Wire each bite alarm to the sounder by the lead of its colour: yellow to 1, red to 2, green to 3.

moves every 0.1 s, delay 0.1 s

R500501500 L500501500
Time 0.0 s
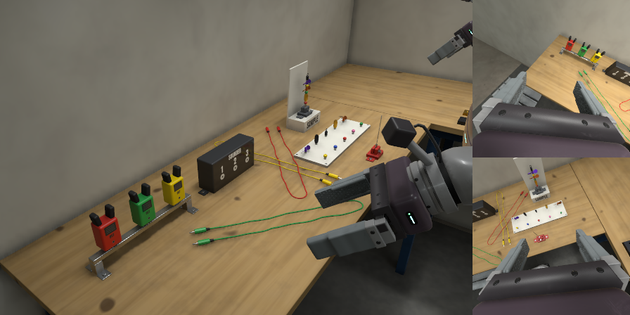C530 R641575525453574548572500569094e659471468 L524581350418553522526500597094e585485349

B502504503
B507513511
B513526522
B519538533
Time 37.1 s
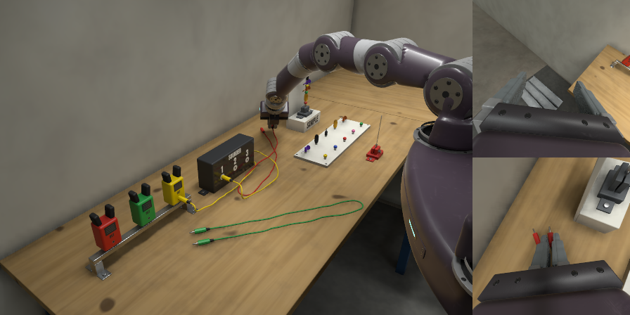C530 R526644566500579561600501499011e557552486 L504598290415553501501500600094e564502305

R484472454500493502500
R483476453499493502500
R482480452499493502500
R482483451499492502500
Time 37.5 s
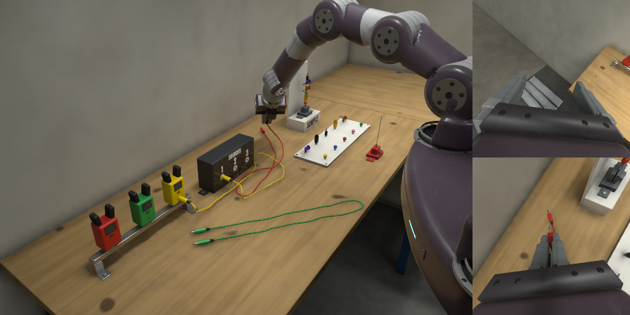C530 R518632548491579561599504509011e554534476 L504598290415553501501500600094e564502305

R481485450500492502500
R481487450500493502500
R481489450499493502500
R480490450499493502500e493480473 Le501498502
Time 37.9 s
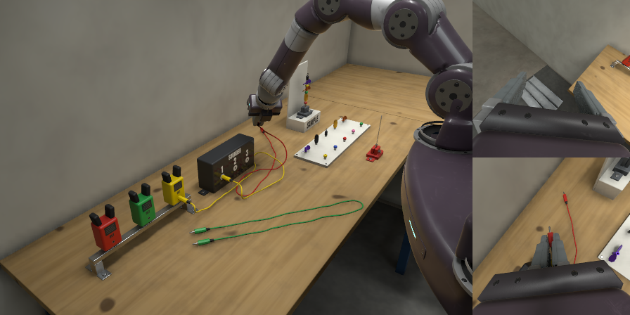C530 R510625527482578559598507520011e552525463 L504598290415553501501500600094e564502306

R479492449499492502500
R479493449499492502500
R479495449499493502500
R479496449499493502500
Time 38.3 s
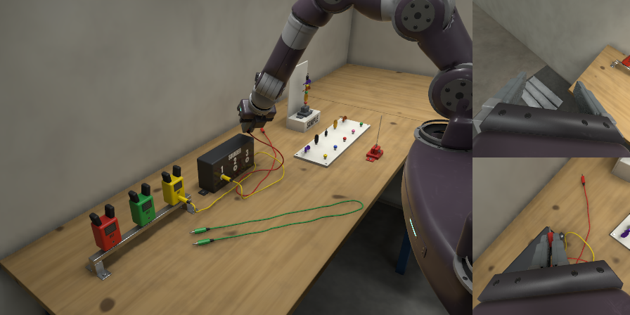C530 R501622505473578556595510531011e549519451 L504598290415553501501500600094e564502306

R478497449499492502500
R478498449499492502500
R478499449499492502500
R478501449498492502500
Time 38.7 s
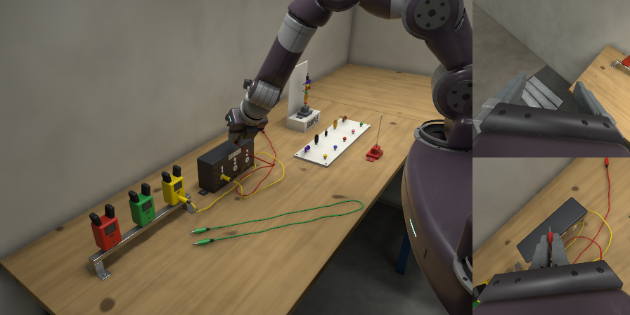C530 R492620484466578552590513541011e546517439 L504598290415553501501500600094e564502306

R477502449498492502500
R477502450498493503500
R477504450499493503500
R477505450499492502500
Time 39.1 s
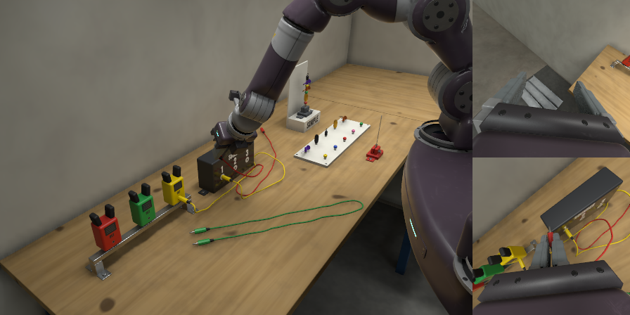C530 R482621462458578547585516550011e543519428 L504598290416553501501500600094e564502306

R476506450498492502500
R476507450498492502500
R476507450498492502500
R475508451498492502500
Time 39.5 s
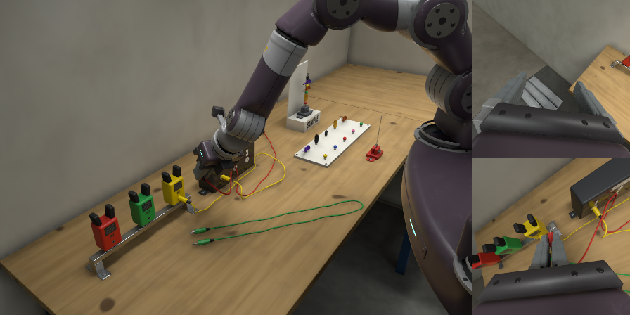C530 R471623441452577541579518559011e539523417 L504598290416553501501500600094e565502306

R475510451498492502500
R474511452498492502500
R473512453497492502500
R473514454497492502500
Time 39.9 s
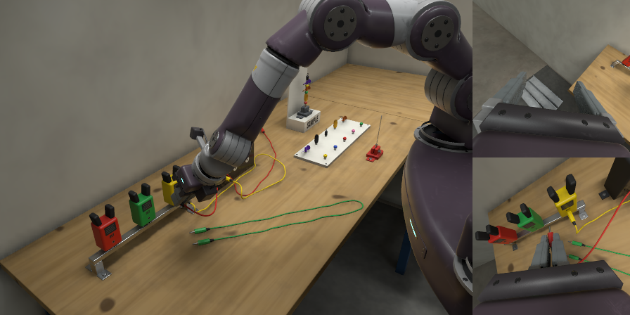C530 R460627420446577534572521566011e534531408 L504598290416553501501500600094e565502306

R472516456498492502500
R472516459498492502500
R474515466497492502500
R478514475497492502500
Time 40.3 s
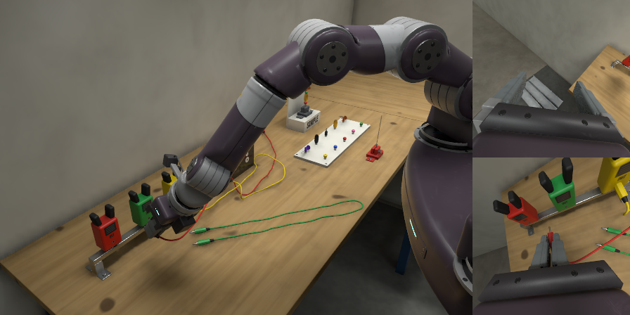C530 R449634402442577525564524573011e530543401 L504598289416553501501500600094e565502306

R484510485498494502500
R490506492499496502500
R495503497499498501500
hold
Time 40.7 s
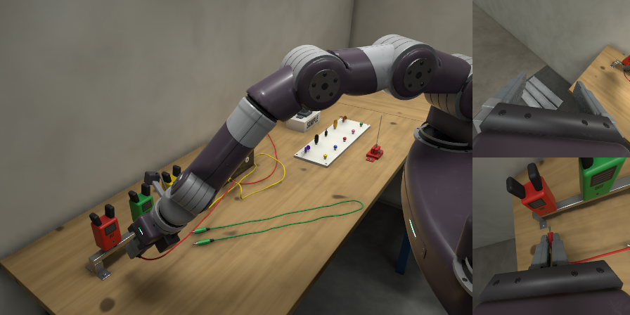C530 R442638396439577519558527577011e528549400 L504598290415553501501500600094e565502306

hold
hold
hold
hold
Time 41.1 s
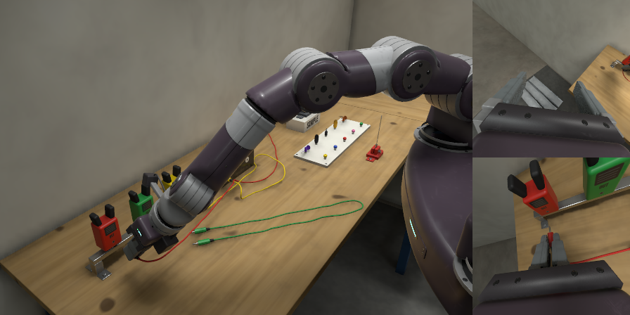C530 R442638396439577518557527577011e528549400 L504598290415553501501500600094e565502306

R502500502
hold
hold
R501501501
R501501501
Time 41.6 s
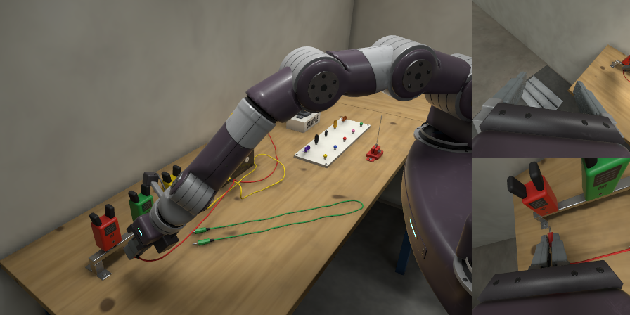C530 R442638397439577518557527577011e528549400 L504598290415553501501500600094e565502306

hold
R497501504
R493501507
R491501508500499501500
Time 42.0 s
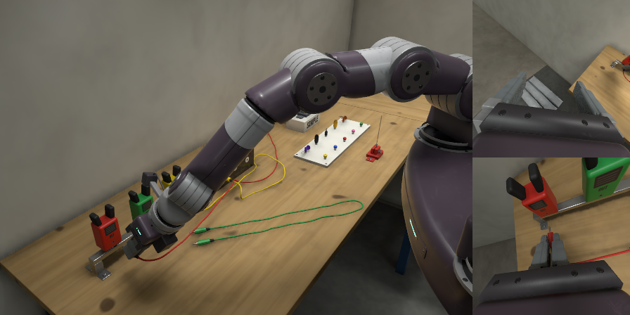C530 R440638398439577519558527577011e528550401 L504598290415553501501500600094e565502306

R492501508
R492500507
R494500505
R495500504
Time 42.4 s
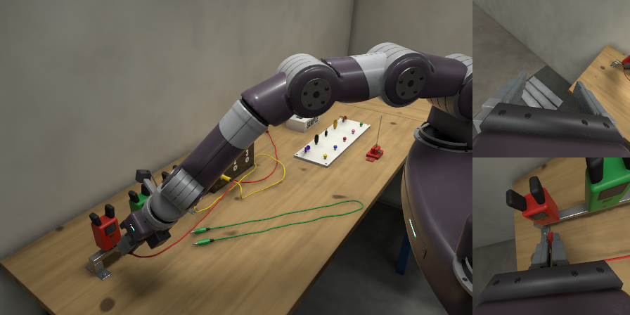C530 R437638401438577518557527578011e527553403 L504598290415553501501500600094e565502306

R496501504
R496500504
R497500504
hold
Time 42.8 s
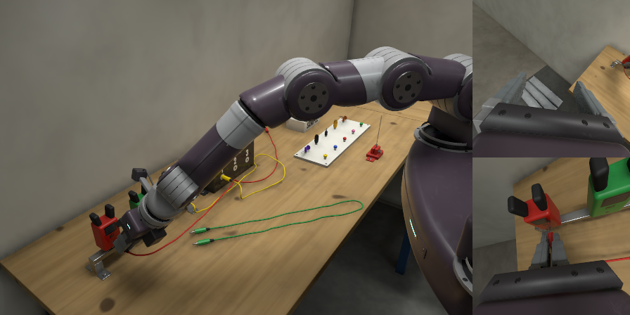C530 R435638402438577518557527578011e526554404 L504598289415553501501500600094e565502306

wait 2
R500501502
hold
R498500503
R497500505
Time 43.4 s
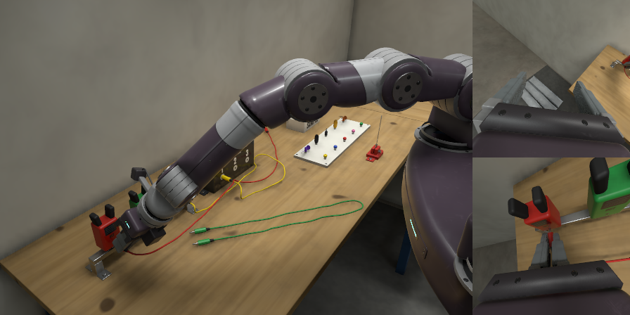C530 R435638402438577518557527578011e526555404 L504598289415553501501500600094e565502306

R495500506
R495500506
R495500507
R494500507
